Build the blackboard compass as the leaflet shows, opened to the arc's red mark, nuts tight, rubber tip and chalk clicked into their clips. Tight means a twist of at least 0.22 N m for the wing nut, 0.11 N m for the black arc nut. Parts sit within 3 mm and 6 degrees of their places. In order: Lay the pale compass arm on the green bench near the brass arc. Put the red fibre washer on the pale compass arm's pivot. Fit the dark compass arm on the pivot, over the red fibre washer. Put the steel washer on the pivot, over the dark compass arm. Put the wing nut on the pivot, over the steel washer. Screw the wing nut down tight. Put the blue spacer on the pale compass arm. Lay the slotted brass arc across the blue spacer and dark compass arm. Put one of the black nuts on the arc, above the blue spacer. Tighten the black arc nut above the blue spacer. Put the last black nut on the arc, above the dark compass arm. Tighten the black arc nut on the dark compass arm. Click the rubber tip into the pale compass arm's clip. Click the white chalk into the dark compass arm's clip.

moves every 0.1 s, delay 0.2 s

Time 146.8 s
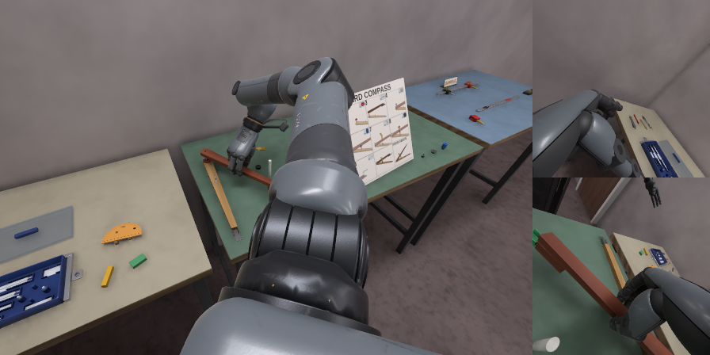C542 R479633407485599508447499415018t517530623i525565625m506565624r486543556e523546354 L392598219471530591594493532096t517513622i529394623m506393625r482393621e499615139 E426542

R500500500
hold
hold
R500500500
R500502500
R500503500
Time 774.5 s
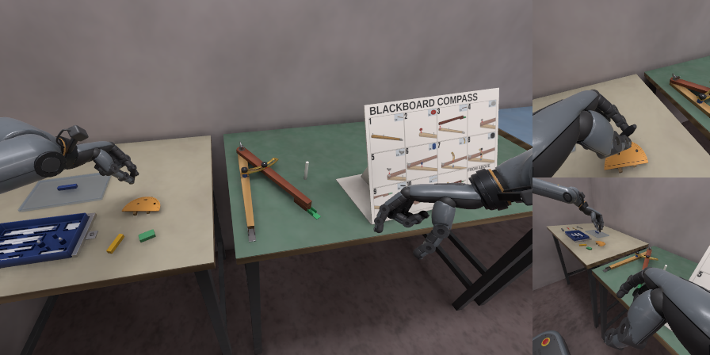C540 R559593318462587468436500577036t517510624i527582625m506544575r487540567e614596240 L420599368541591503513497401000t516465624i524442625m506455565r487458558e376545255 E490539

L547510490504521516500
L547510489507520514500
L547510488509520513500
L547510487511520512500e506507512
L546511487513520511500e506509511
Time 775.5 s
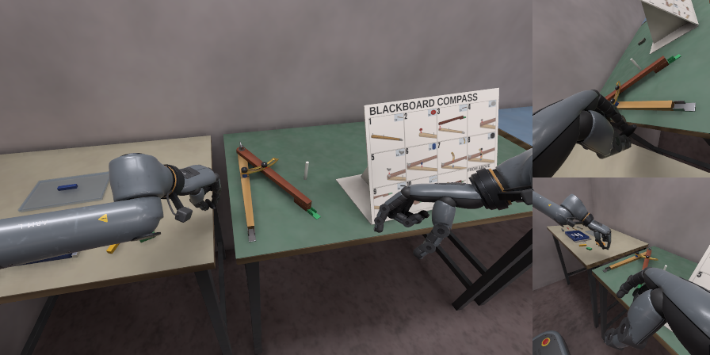C540 R559593318462587468436500577036t517510624i527582625m506544575r487540567e614596240 L466610356499597524442519421000t516465624i524442625m506455565r487458558e382554268 E490539

L544510488514520509500
L538510489512518508500
L531509491510515507500
L522506494507510505500e510505510
L515503496505507503500
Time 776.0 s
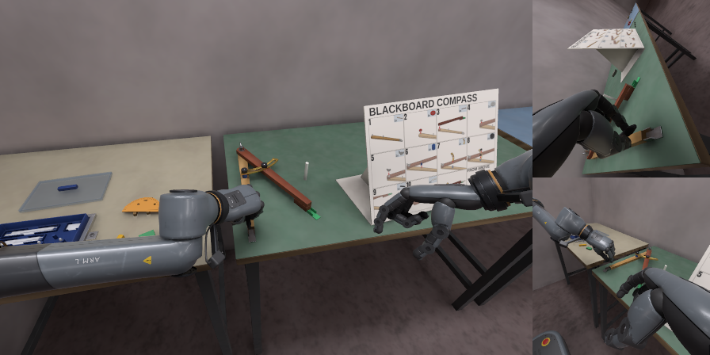C540 R559594318462587468436500577036t517510624i527582625m506544575r487540567e614596240 L490616350496587549413521455000t516465624i524442625m506455565r487458558e391565278 E490539

L507501498
L502500499
L500500499500500500500
hold
L499500499
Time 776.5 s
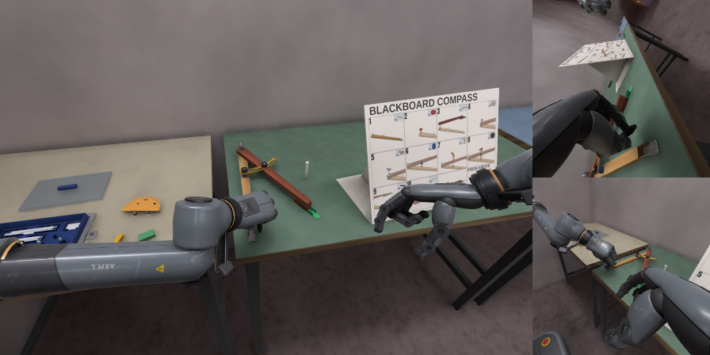C540 R559593318462587468436500577036t517510624i527582625m506544575r487540567e614596240 L495617349496584553410521461000t516465624i524442625m506455565r487458558e393565280 E490539

L497502495
L494504490500500499500
L491507484499499498500
L489510482
L492511488
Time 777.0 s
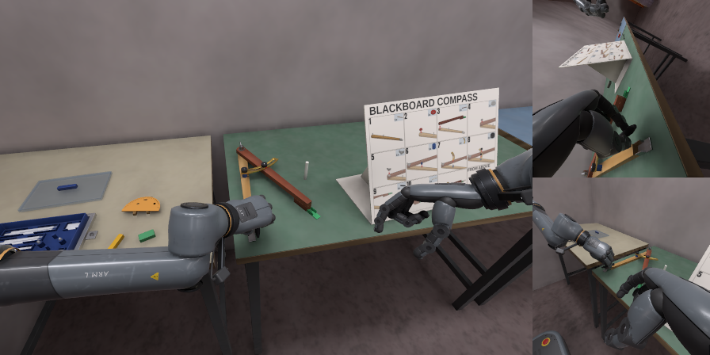C540 R559593318462587468436500577036t517510624i527582625m506544575r487540567e614596240 L492619345497585553411522461000t516465624i524442625m506455565r487458558e390567276 E490539

L496511495499500499500
L499510499
L500509501500500500500
L500506501
L499504500
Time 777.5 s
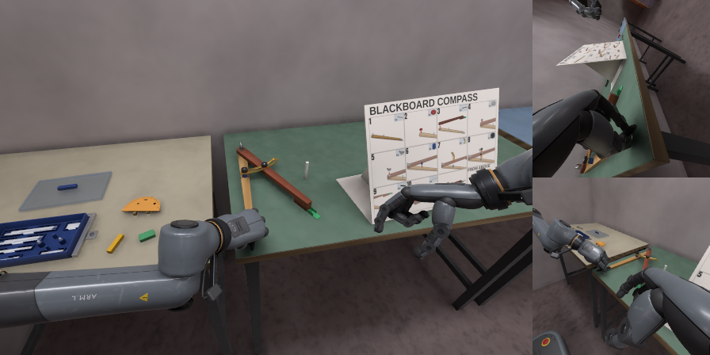C540 R559593318462587468436500577036t517510624i527582625m506544575r487540567e614596240 L490624342498585552411522460000t516465624i524442625m506455565r487458558e388571273 E490539

Lt503493498
L499504501
hold
hold
L500503502
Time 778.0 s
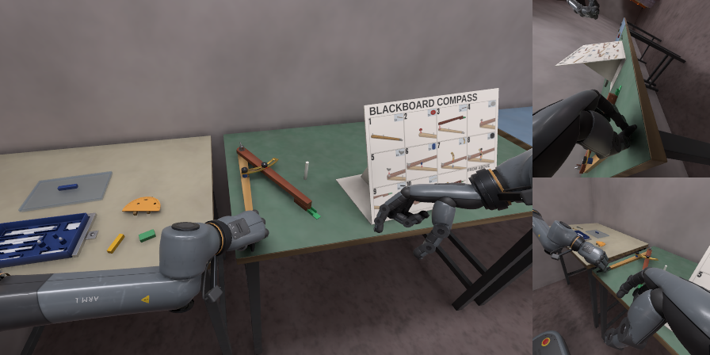C540 R559593318462587468436500577036t517510624i527582625m506544575r487540567e614596241 L490624342498585553411522461000t515464624i524442625m506455565r487458558e388571273 E490539

Lt505493498i499508497
L499502503
L499502503t503495499i499506498
Lt501498500i500502500
Lt499500500i500499500
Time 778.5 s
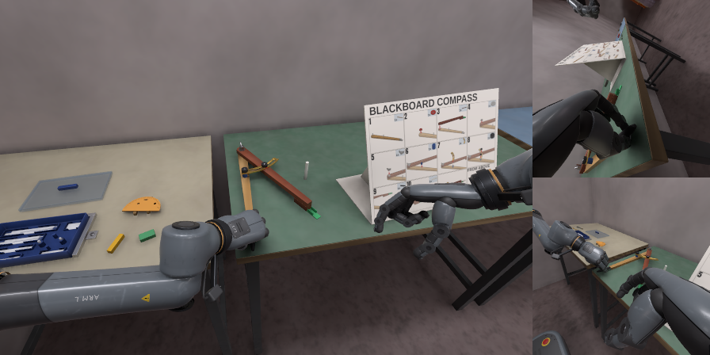C540 R559593318462587468436500577036t517510624i527582625m506544575r487540567e614596241 L490624342498585553411522461000t516464624i524442625m506455565r487458558e388571273 E490539

Lt499501500i500499500
Lt499503500i500499500
Lt500504500i500498500
Lt501508500i501495499m500500502r500500501
Lt502512500i501493499m500501505r500501505
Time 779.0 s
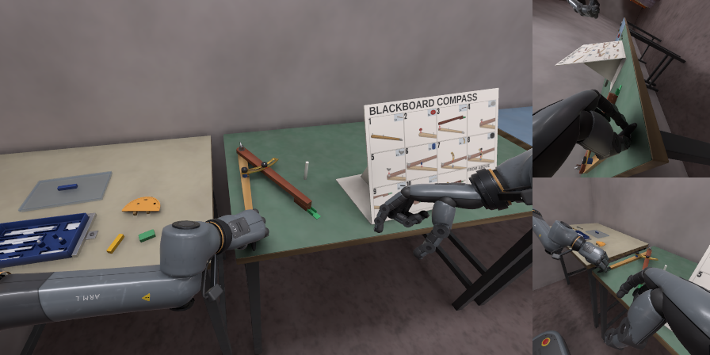C540 R559593318462587468436500577036t517510624i527582625m506544575r487540567e614596240 L490624342498585553411522461001t515465623i525439626m506455565r487458558e388571273 E490539

Lt502513500i500496499m500500506r500502506
Lt502512501m500500506r500501505
Lt502510501m500500505r500501504
Lt503509502
Lm500500502
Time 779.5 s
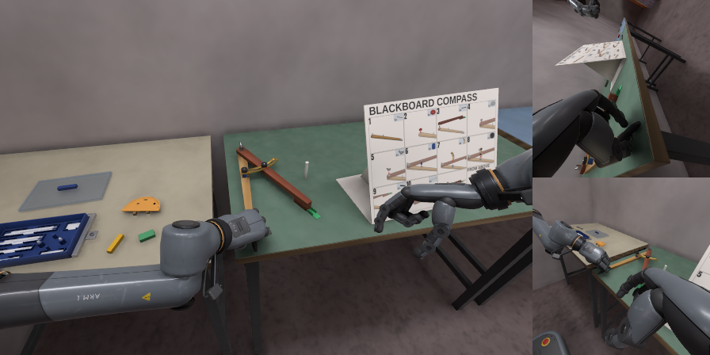C540 R559593318462587468436500577036t517510624i527582625m506544575r487540567e614596241 L490624342498585553411522461011t516473622i525434624m506456573r487460565e388571273 E490539

hold
hold
L497501500498499500500t503507502
L497498501495500499500
L496496502490500498500
L495493503485500498500
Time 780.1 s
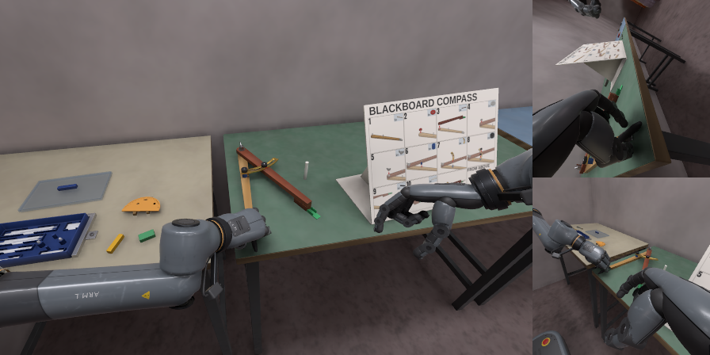C540 R559593318462587468436500577036t517510624i527582625m506544575r487540567e614596240 L490623342498586551411522460014t517476624i525434624m506456575r487460566e388570273 E490539

L494492503481500497500t501501500
Re500500501 L494493503479500497500t498495499e508450512
L496495503483500497500t498494499
L497496502488500498500t498495499
L498498500
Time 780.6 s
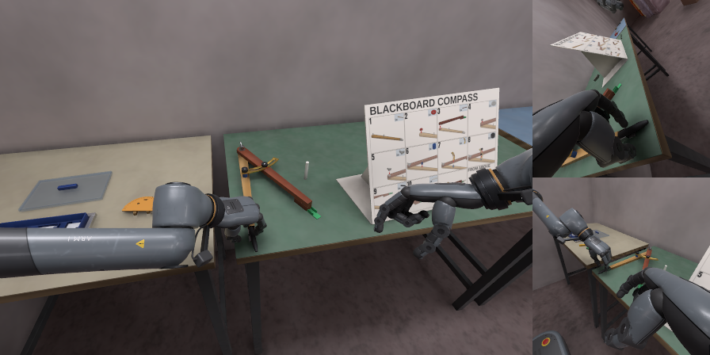C540 R559593318462587468436500577036t517510624i527582625m506544575r487540567e614596240 L487620343502597523412513455016t518477624i525434624m506456575r487460566e390552278 E490539

hold
hold
hold
L508502494504495501500
L514503489508490501500
L511505491508491500500
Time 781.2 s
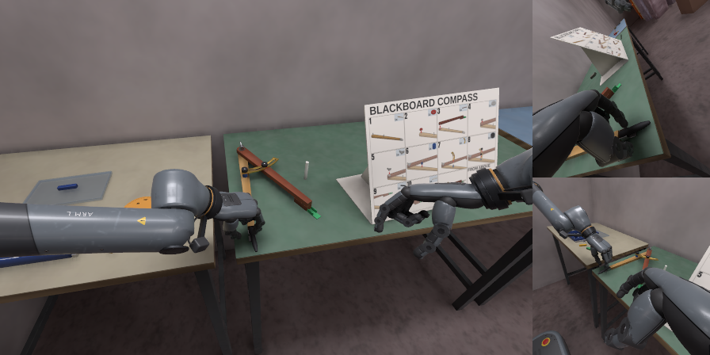C540 R559593318462587468436500577036t517510624i527582625m506544575r487540567e614596240 L487620343503599517412510453013t517474623i525434624m506456575r487460566e391548279 E490539

L505508496
L502511499502499500500
L501511500
hold
L499505500t501498500i500501500
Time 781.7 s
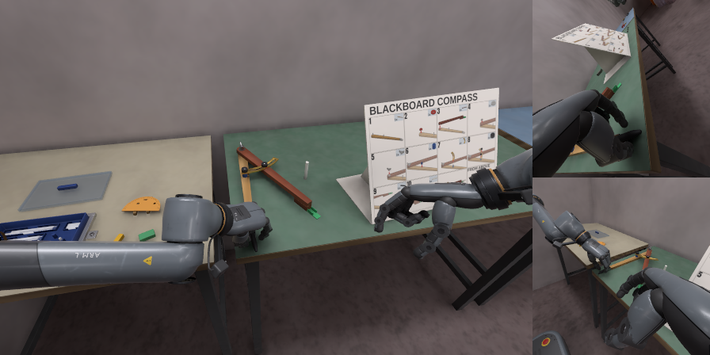C540 R559593318462587468436500577036t517510624i527582625m506544575r487540567e614596240 L491624340500597526417515446013t516474623i525434624m506456575r487460566e391559279 E490539

Lt501497501i499503501
hold
Lt501496500i499504500
Lt501494500i499507500
Lt502494500
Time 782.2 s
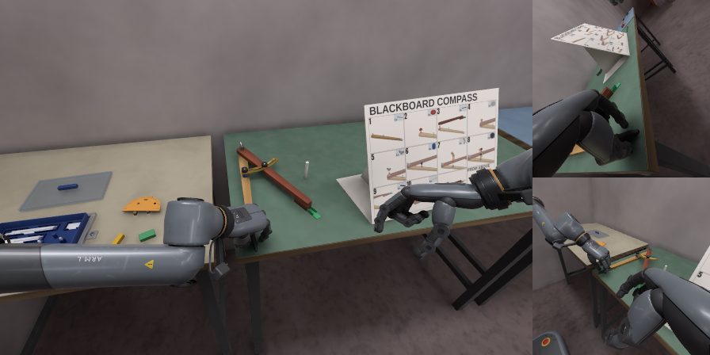C540 R559593318462587468436500577036t517510624i527582625m506544575r487540567e614596241 L491624340500597526417514446010t515473624i525436625m506456575r487460566e391559279 E490539

Lt502494500i500506500
L500505501t502493500i500507500
Lt502493499i500507499
Lt502496499i500504499
Lt503493498i500506497m500500499r500500499
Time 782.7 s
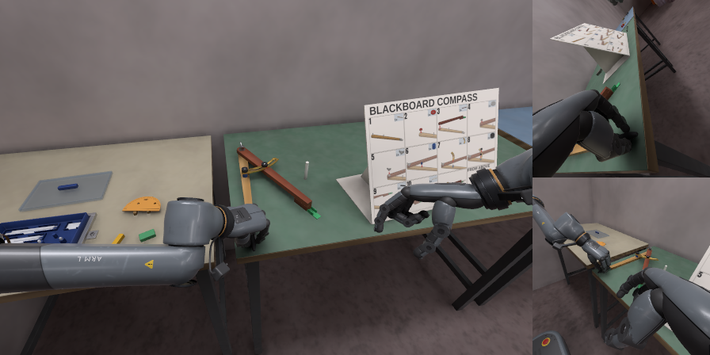C540 R559593318462587468436500577036t517510624i527582625m506544575r487540567e614596241 L491624340500597526417514446002t515468624i524444626m506456575r487460566e391559279 E490539

Lt503489497i499509496m500500497r500500497
hold
L499503501499500499500m500500497r500500497
L499502502498501499500m500500497r500500497
L499502503497503499500m500500497r500500497
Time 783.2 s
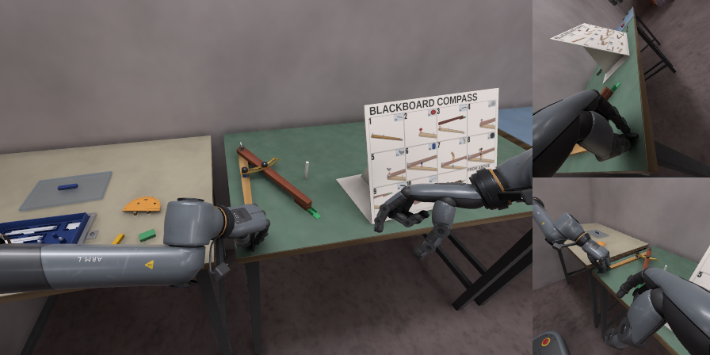C540 R559593318462587468436500577036t517510624i527582625m506544575r487540567e614596241 L491624340500597526417514446000t514467624i524446625m506456572r487460564e391559279 E490539

L499502504496504499500
L498502504495504499500m500500497r500500497
L498502504495504499500
L498502504496504499500
L498502504497503500500t501492498i499507498m500500498r500499499
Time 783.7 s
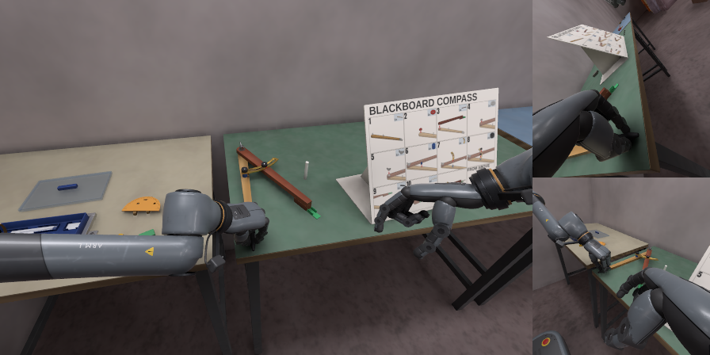C540 R559593318462587468436500577036t517510624i527582625m506544575r487540567e614596241 L491624341503598520415513449000t515467624i524446625m506456568r487460560e392554280 E490539

L498502503498502500500t500497499i500502499m500499500r500500501
Lt500501500i500500499m500500501
Lt500502500i500499500
Lt500502500i500499500
Lt500503500i500498500
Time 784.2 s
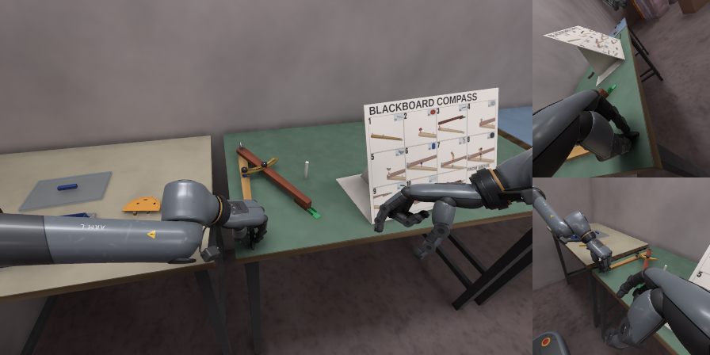C540 R559593318462587468436500577036t517510624i527582625m506544575r487540567e614596241 L491624342504599515412511453001t516468624i524444625m506455567r487460559e393549281 E490539

Lt500507500i501493499m500500501r500500501
Lt500511500i501488499m500500504r500500504
Lt501511500i501491500m500500505r500500505
Lt501510500i501496500m500500505r500500505
Lt501508500m500500504
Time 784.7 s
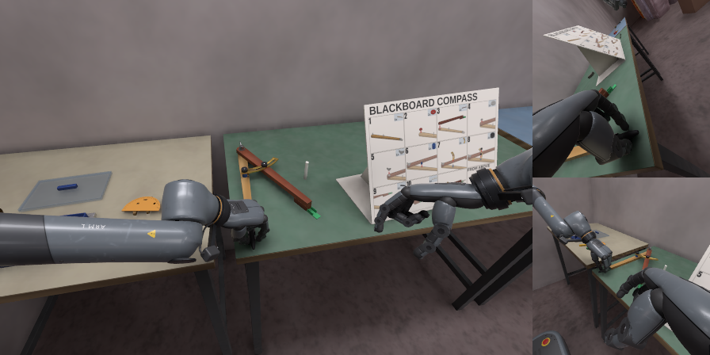C540 R559593318462587468436500577036t517510624i527582625m506544575r487540567e614596240 L491624342504599515412511453010t516472623i525435624m506456570r487460562e393549281 E490539

Lt501506501i500501500r500500502
hold
hold
hold
L498500500t500503501e500496500
L497497501e499492499
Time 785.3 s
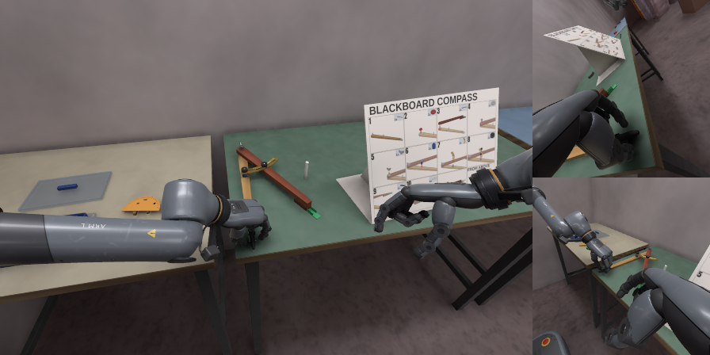C540 R559593318462587468436500577036t517510624i527582625m506544575r487540567e614596241 L491624342504599515412511453016t517478623i525434625m506456574r487460566e393549281 E490539

L494494502t500502501
L493491503t500496500
L494491504t500493500
L494494503
hold
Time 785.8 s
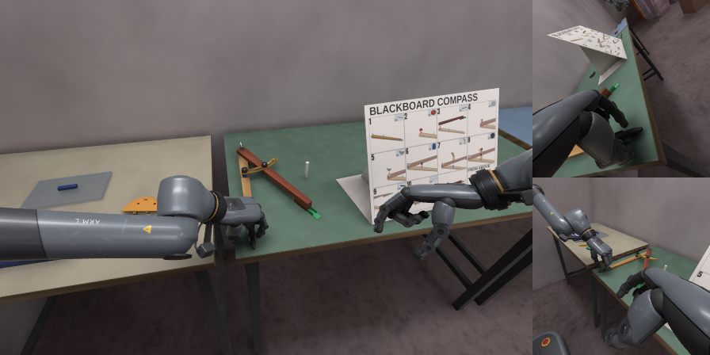C540 R559593318462587468436500577036t517510624i527582625m506544575r487540567e614596240 L488622342504599515413511453018t517480624i525434625m506456574r487460566e393546280 E490539

hold
hold
L498498501
L496496502
L495498503
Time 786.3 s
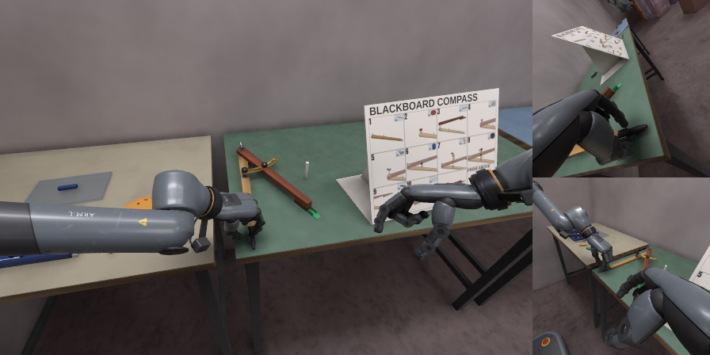C540 R559593318462587468436500577036t517510624i527582625m506544575r487540567e614596240 L487620343504599515413511453012t517474624i525434625m506456574r487460566e392544280 E490539

L495501502
L496503502
L499504501
L500503500
L500501500
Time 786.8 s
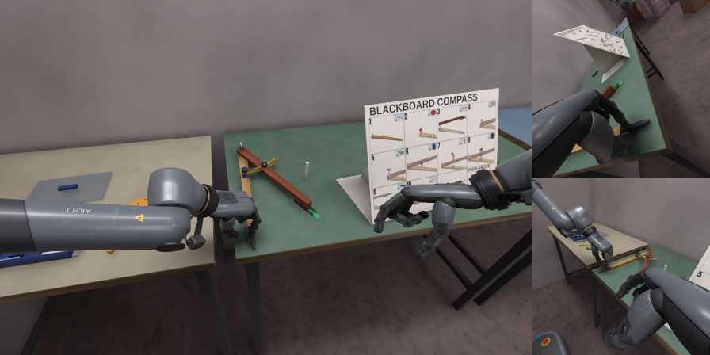C540 R559593318462587468436500577036t517510624i527582625m506544575r487540567e614596240 L485621345504599515413511453012t517474624i525434625m506456574r487460566e392543279 E490539

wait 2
L500501500
L500503500
L500505500
L500506500
L499508499
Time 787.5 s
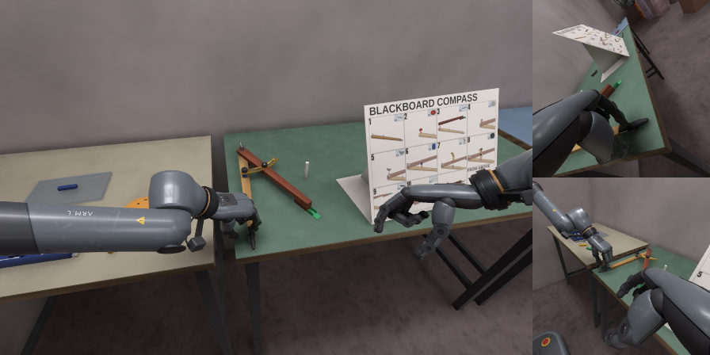C540 R559593318462587468436500577036t517510624i527582625m506544575r487540567e614596240 L485622345504599515412511453012t517474624i525433625m506456574r487460566e392544279 E490539

L499509499i500502500
L498510500
L498510500i500504500
hold
Li500504500
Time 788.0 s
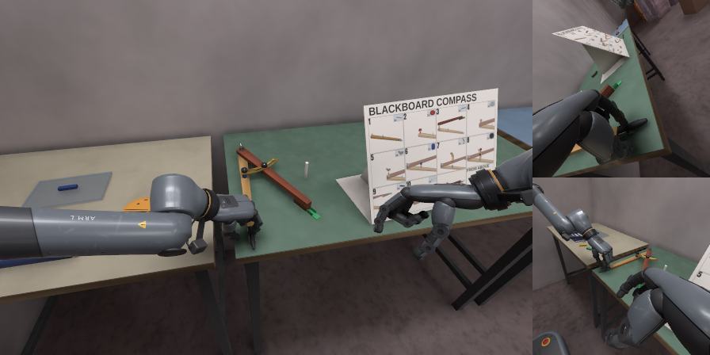C540 R559593318462587468436500577036t517510624i527582625m506544575r487540567e614596241 L485623345505598516413513453013t517474624i525432625m506456574r487460566e392546280 E490539

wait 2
L496513499
L496515499
L496518499i500503500
L496521500
L496523500i500503500
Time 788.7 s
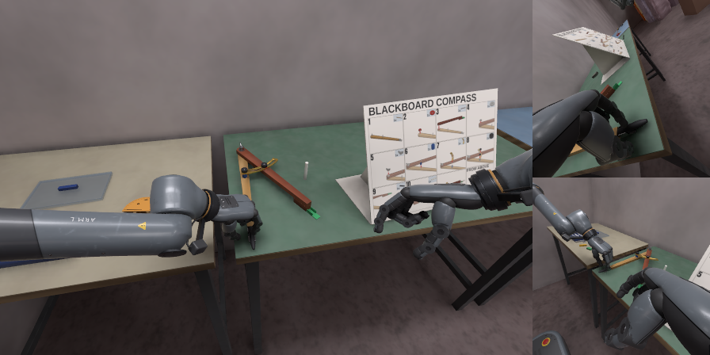C540 R559593318462587468436500577036t517510624i527582625m506544575r487540567e614596241 L486623345506598517413514454012t517474624i525433625m506456574r487460566e391547280 E490539

L495525499
hold
hold
L494521499i500501501
L494517499i500500501
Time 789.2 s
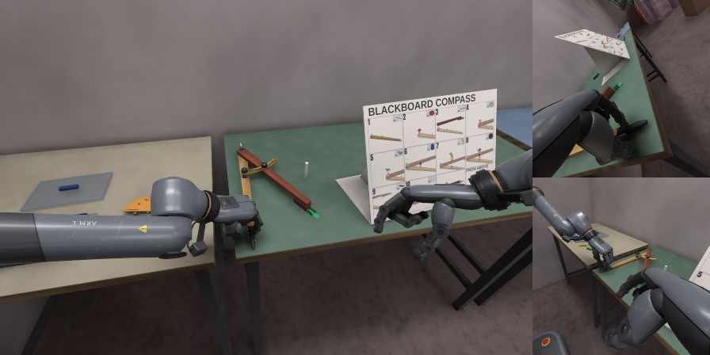C540 R559593318462587468436500577036t517510624i527582625m506544575r487540567e614596241 L486623346508598518413515454011t517474624i525435624m506456574r487460566e391549280 E490539

L495512499
L496506499
L497500499
L499495499
L504494496
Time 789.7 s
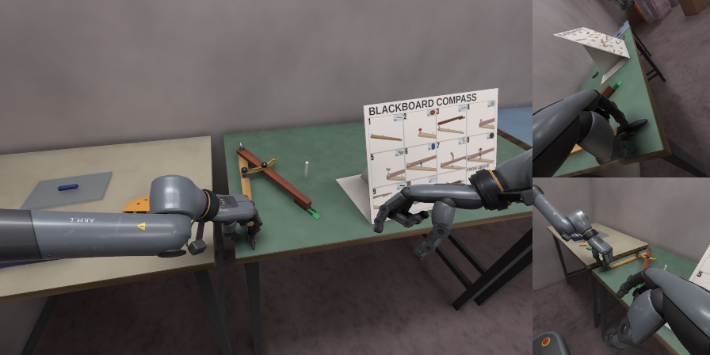C540 R559593318462587468436500577036t517510624i527582625m506544575r487540567e614596241 L485622345506599516413513453013t517473624i525433625m506456574r487460566e391546279 E490539

L510495492
L512499491i500499500
L511503493
L506508496
L502511499e501506502
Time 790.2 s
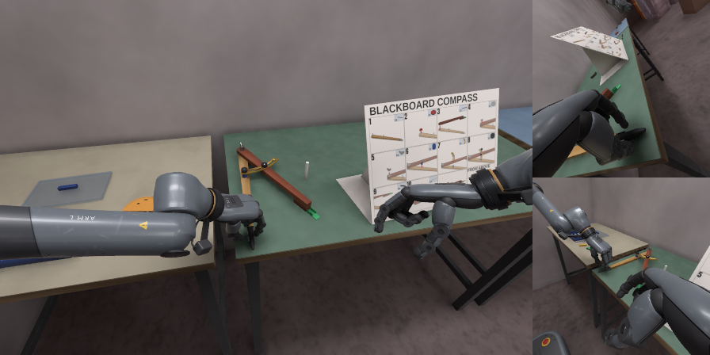C540 R559593318462587468436500577036t517510624i527582625m506544575r487540567e614596240 L489621342504599515413511453012t517473624i525435625m506456574r487460566e392547280 E490539

L500510500
L500508500
L500506500t500496500i500504500
Lt500494500i499506500
Li500507500
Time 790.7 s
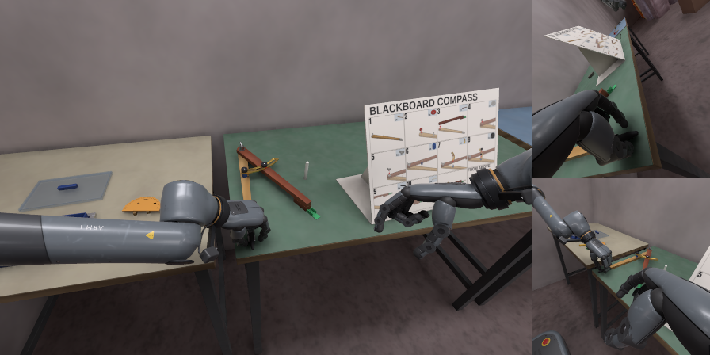C540 R559593318462587468436500577036t517510624i527582625m506544575r487540567e614596241 L490624341504599515412511453012t516474624i525434625m506456574r487460566e393549281 E490539

Lt501493499i499507499
Lt501493499i499507499
L500506501t501493500i499506500
Lt501494500i500499500
Lt502497499i500502499
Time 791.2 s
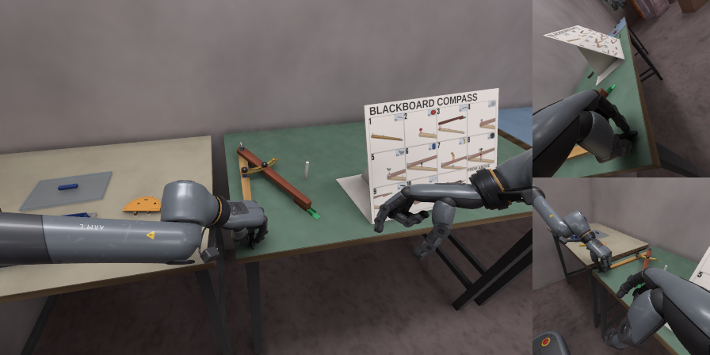C540 R559593318462587468436500577036t517510624i527582625m506544575r487540567e614596241 L490624341503599515412510453003t516469624i524444625m506456574r487460566e393548282 E490539

Lt502494497i500506497m500500499r500500499
Lt502490497i499511496m500500497r500500497
Lt502488497i499511496
Lm500500497r500500497
Lt503489497m500500497r500500497
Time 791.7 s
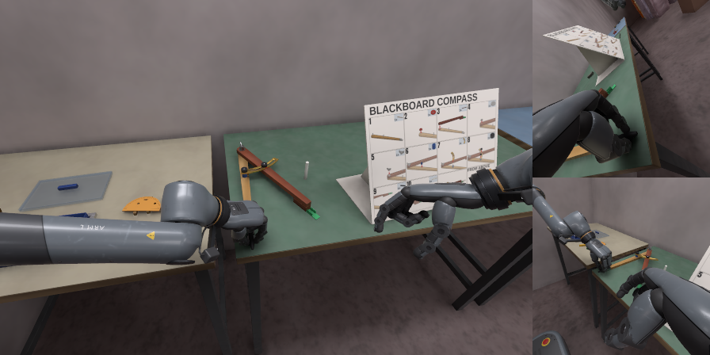C540 R559593318462587468436500577036t517510624i527582625m506544575r487540567e614596241 L490624341504599515412510453001t515468623i524446624m506456573r487460564e393549282 E490539

Lm500500497r500500497
Lm500500497r500500497
hold
L499503501m500500497r500499498
L499501501
L500499501m500500497r500499498
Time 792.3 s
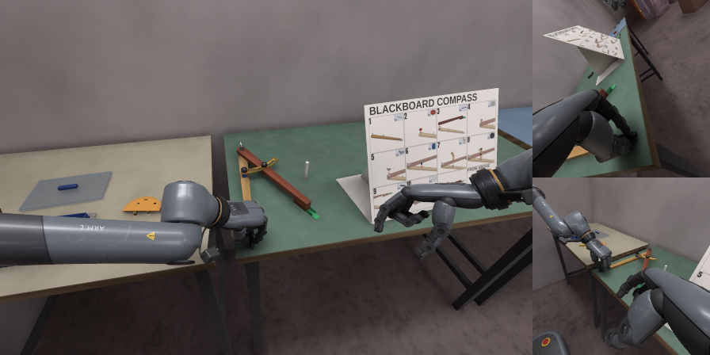C540 R559593318462587468436500577036t517510624i527582625m506544575r487540567e614596241 L490624341504599515412511453000t515468623i524446624m506456568r487460559e393549282 E490539

L500498500
L500497500
Lm500499499r500499499
hold
L500500500
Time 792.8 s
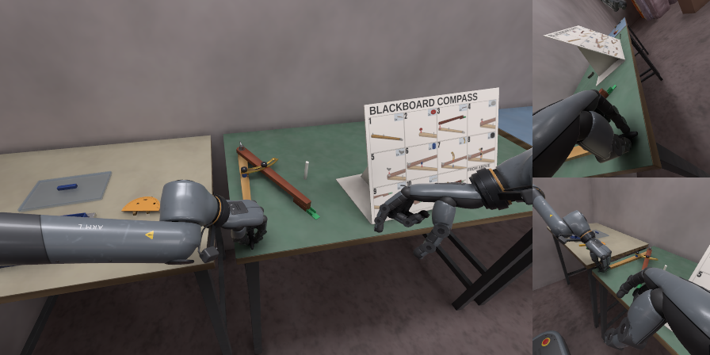C540 R559593318462587468436500577036t517510624i527582625m506544575r487540567e614596240 L490623341504599515413511453000t516467623i524446625m506456564r487459557e393548281 E490539

hold
L500502500
L500503500
L500504500
L500504500t502492498i500507497r500499500
Lt501497499i500502499r500499500
